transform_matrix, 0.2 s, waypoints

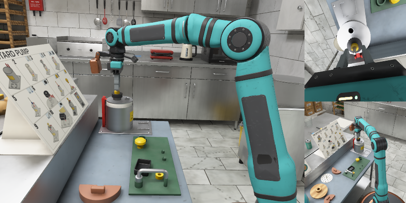R 430 -644 218, 0 0 -100, 35 94 0, 38. Camera 666 336 469, -38 -87 -31, -92 38 5
matrix: -0.936 0.351 -0.002 0.430 0.351 0.936 0.000 -0.644 0.001 0.000 -1.000 0.218; gripper: 0.038

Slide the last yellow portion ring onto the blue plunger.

matrix: -0.899 0.439 -0.002 0.427 0.439 0.899 0.001 -0.607 0.003 0.000 -1.000 0.249; gripper: 0.042
